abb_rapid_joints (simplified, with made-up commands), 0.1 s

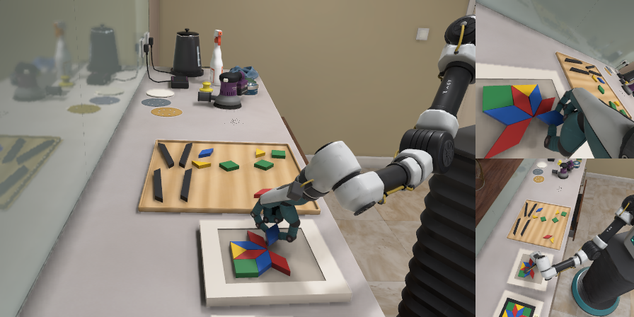R joints 41 -16 52 -49 -89 82, 593 -182 34, 0 -1 -100, 29 -96 1, 15, tips 17 26 106, 17 67 108, 6 45 63, -10 42 56, -22 42 51. Torso joints 447. Base. Camera 1147 436 548, -54 -75 -38, -82 57 6
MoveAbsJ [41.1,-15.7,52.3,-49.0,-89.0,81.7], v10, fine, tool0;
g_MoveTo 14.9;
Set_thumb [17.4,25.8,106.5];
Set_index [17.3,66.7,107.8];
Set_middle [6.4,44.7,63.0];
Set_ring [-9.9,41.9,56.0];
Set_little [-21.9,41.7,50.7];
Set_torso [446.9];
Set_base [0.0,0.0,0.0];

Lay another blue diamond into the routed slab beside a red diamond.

MoveAbsJ [41.6,-15.5,51.1,-48.2,-89.0,81.3], v50, fine, tool0;
g_MoveTo 0.0;
Set_thumb [17.0,28.9,105.0];
Set_index [18.4,61.4,106.0];
Set_middle [6.4,44.7,62.9];
Set_ring [-10.4,41.4,56.6];
Set_little [-21.6,41.7,50.6];
Set_base [0.1,0.3,0.0];
